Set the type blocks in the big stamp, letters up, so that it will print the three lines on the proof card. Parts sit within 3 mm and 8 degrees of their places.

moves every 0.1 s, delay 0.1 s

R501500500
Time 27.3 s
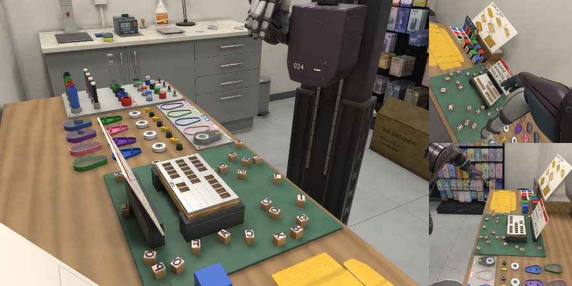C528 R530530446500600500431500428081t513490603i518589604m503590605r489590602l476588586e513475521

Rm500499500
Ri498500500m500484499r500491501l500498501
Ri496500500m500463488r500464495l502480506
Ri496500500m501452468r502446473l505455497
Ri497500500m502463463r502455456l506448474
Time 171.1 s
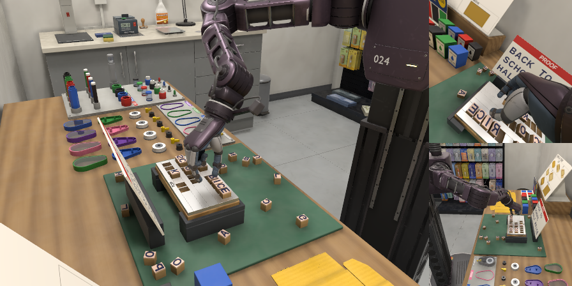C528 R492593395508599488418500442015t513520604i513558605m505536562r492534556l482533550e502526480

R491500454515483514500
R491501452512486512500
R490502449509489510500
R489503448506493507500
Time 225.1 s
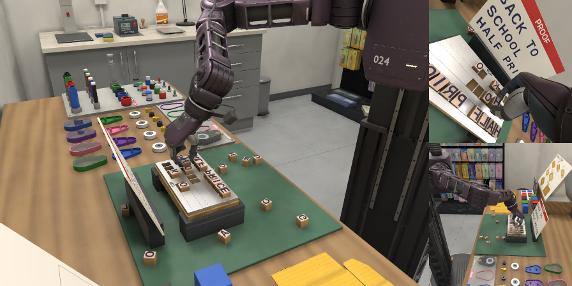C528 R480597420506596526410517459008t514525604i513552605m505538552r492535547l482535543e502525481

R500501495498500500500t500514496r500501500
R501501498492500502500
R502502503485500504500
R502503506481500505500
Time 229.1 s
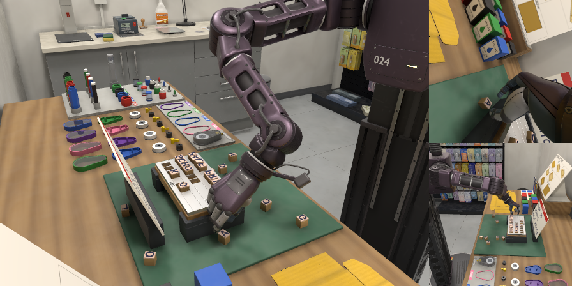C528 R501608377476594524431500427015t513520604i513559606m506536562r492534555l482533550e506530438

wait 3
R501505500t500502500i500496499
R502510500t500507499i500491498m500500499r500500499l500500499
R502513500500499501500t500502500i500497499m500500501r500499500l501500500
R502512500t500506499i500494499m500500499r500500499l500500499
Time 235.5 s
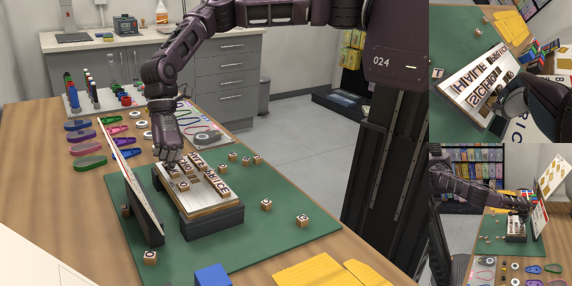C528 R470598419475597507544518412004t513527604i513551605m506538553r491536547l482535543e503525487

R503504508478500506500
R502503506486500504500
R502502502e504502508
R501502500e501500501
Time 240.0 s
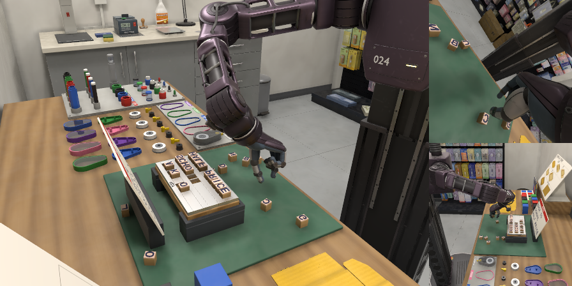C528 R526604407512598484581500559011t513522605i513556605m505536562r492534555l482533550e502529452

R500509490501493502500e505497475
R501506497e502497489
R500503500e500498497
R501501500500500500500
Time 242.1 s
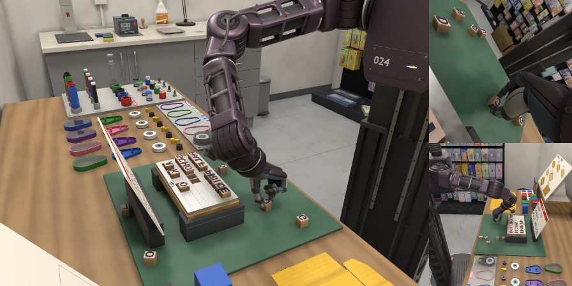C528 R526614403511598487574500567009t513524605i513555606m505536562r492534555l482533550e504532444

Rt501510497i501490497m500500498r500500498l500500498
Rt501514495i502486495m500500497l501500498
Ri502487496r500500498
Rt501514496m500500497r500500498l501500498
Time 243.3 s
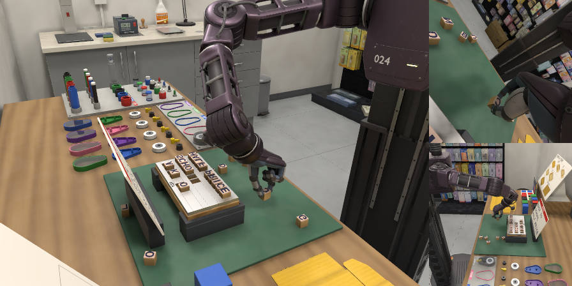C528 R524605403510599488585498553007t513526604i513553605m505536554r492534549l482533545e502527449

R488483503506531499500e494491523
R487484502506533498500i502486495m500501499r500501499l500501499e495491522
R487484502505533498500e496490526
R487484502505534497500e497491529
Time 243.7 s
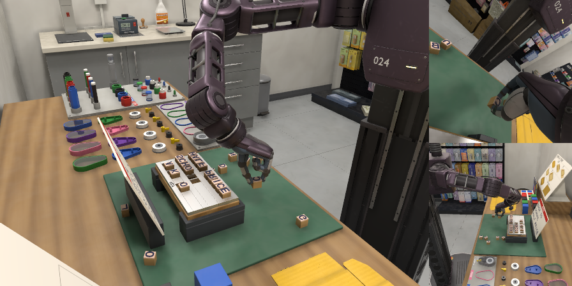C528 R518598404508599492599493511007t513526604i513553605m505537553r492535548l482534543e500523458

R487485503505534496500
R486485503504533496500e499501532
R486485503502533496500e501499537
R486488504501534497500
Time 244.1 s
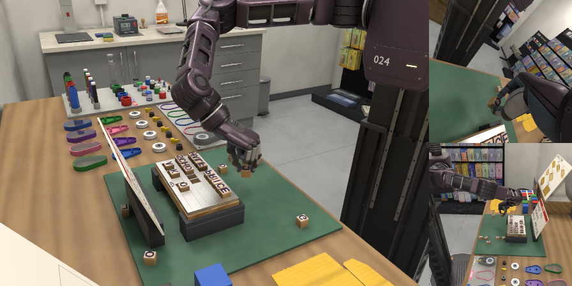C528 R512592406510599493593488465007t513526604i513553605m505537553r492535547l482535543e500522471

R485491504500534500500
R484494504500534503500
R483497505500534505500
R483499505500534507500
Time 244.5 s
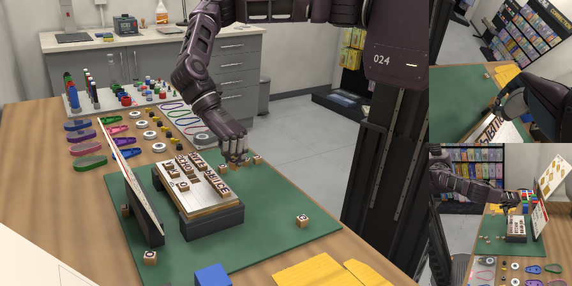C528 R505590407504599490567490426007t513526604i513553605m505537553r492535547l482535543e502519484

R482501505501534508500e506490523
R482501504502534508500e505490517
R483501503502532507500e504492512
R485500502502530506500e503498509
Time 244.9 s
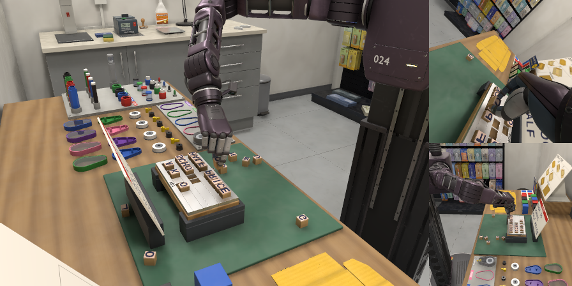C528 R497590410489599494528497404007t513526604i513553605m505537553r492535547l482535543e504515491

R485501502504531506500e502510509
R482501502505533507500
R479500502505534507500
R479500501505534507500
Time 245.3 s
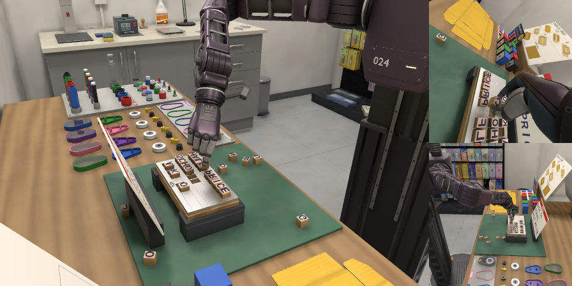C528 R490591411481598506485504401007t513526604i513553605m505537553r492535547l482535543e504519492

R479500501506534506500
R479501501507534505500
R479501502508534503500e493500472
R480502503508533502500e493495467
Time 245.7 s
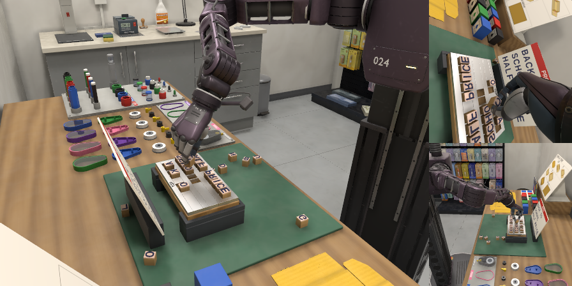C528 R481591413483595524441510420007t513526604i513553605m505537553r492535547l482535543e502522484

R481501502508531501500e494494466
R482501502508529501500
R486501502506523500500
R490501502504517500500e498494479
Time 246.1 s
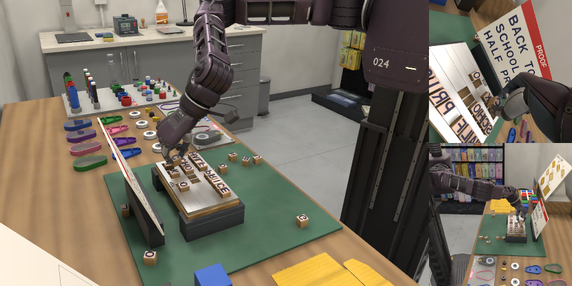C528 R475592414493593537417515447007t513526604i513553605m505537553r492535547l482535543e500520474

R494502501503510500500
R497502500502506501500
R500503500
hold
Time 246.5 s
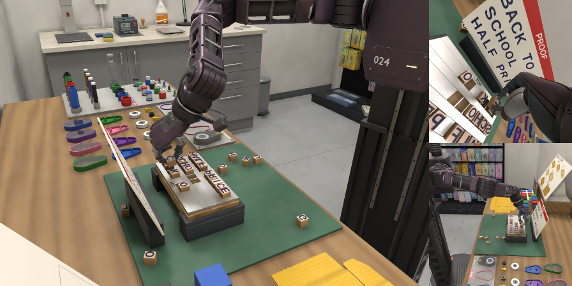C528 R472593415499591541410517459007t513526604i513553605m505537553r492535547l482535543e500519468

hold
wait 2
R502504501
R502508501
R502510502
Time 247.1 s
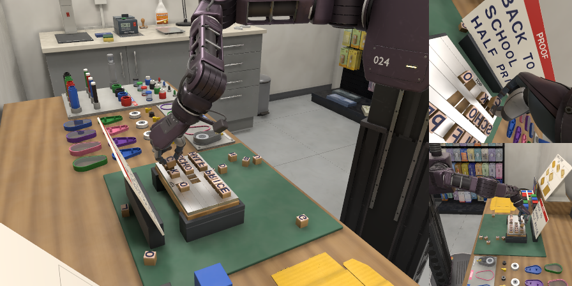C528 R472594415499591541410517459007t513526604i513553605m505537553r492535547l482535543e500520468

R502508503
R502505502
R501503500
R500502497
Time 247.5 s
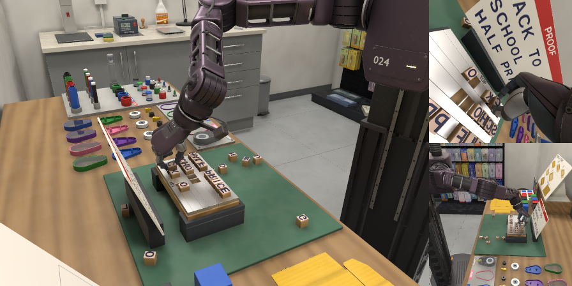C528 R472597416499591541410517459007t513526604i513553605m505537553r492535547l482535543e500522468

R500501495498499500500
R501501498492499502500
R502501503485500504500
R502502507481500505500
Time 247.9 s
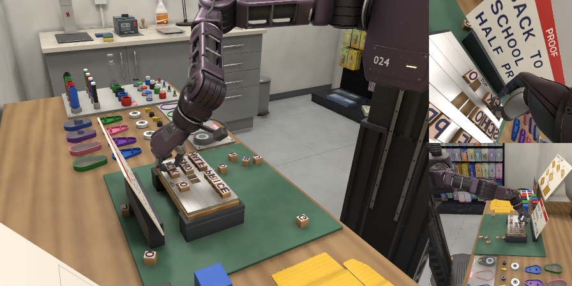C528 R472598414497594535410513457007t512525604i513553605m505537553r492535547l482535543e500523472

R502503507482500504500
R502503504489500503500
R502502501
hold
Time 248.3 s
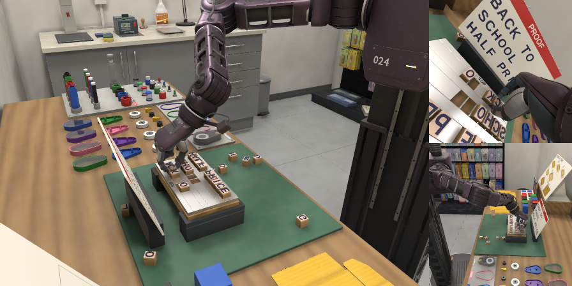C528 R472599416492598516410499456007t512525604i513553605m505537553r492536547l482535543e501525480

hold
hold
Rt501510497i502490497
Rt500504499i500497499
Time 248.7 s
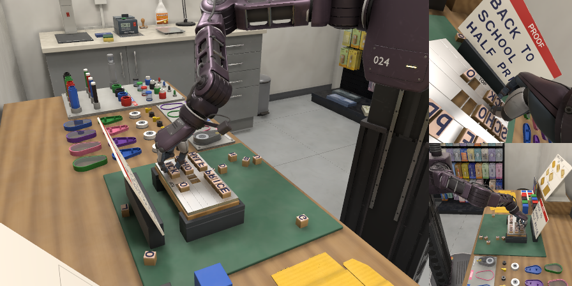C528 R472600416492598516410499456007t512525604i513553605m505537553r492535547l482535543e501525480

R500500499t500499500i500501500
Rt500497500i500503500
Rt500496500i500503500
hold
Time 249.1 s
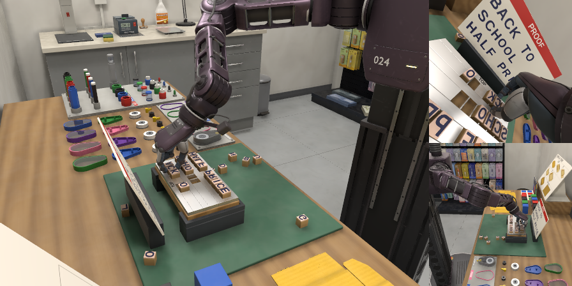C528 R472600416492598516410499456011t512523604i513555605m505537553r492536547l482535543e501525480

hold
R502499500
Rt500498500
hold
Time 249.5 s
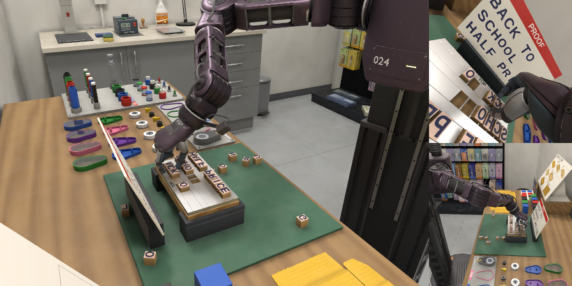C528 R472600416492598516410499456012t512522604i513557605m505537553r492536547l482535543e501525480

Rt500497500
hold
Rt500496501
hold
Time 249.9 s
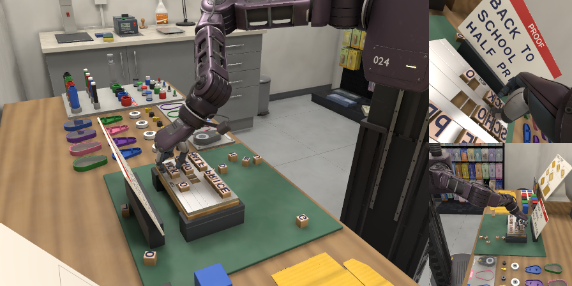C528 R472600416492598516410499456013t512522604i513557605m505537553r492535547l482535543e501525480

R501495500e500496501
R501488500e500492503
R503481498499500498500m500500501r500500501l500500501e500489504
R505478494499500495500t501501500i500501500m500499505l500500502e500489503
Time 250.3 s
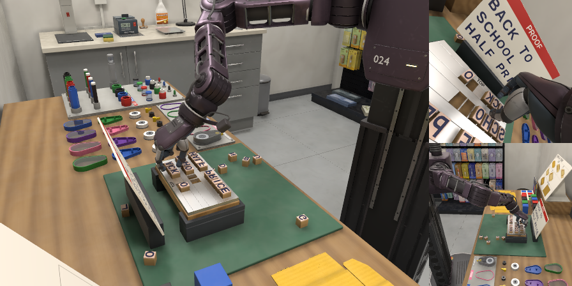C528 R472597416492598516410500456016t512519605i513557605m505537553r492535547l482535543e501523481

R507480487499499493500m500498506r500499505l500499502
R509487481500498493500i500501500m500499506r500499504l501498505
R511496472504494497500t500501500m500499503
R511502463509489502500m500500502r500500502l500500503e496496458
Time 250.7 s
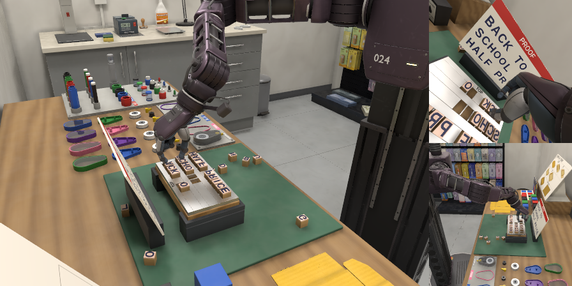C528 R475591410500599515411507454015t513520605i513558605m505536559r492534552l482533547e500520476

R511506454513484507500m500500502l500500502
R510509446514481510500m500501503r500500502
R510513442515480512500m500501502
R508517442515479514500
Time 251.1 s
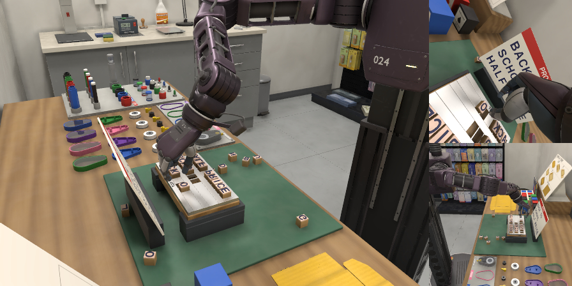C528 R478594392486594531423509437014t513520605i513558605m506536562r492534554l482533549e501521452

R507519443513479515500r500500501e522514434
R505520445512479515500
R504518451510481515500
R502516461508484513500r500499501e524529468
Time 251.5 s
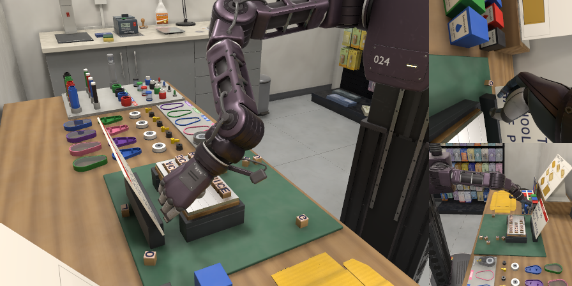C528 R479601370459582540441510420014t513520605i513558605m506536562r492534555l482533550e511528427

R498514474505487512500e517531484
R492514488502491511500e511527494
R487513497499495511500
R487512501497498510500
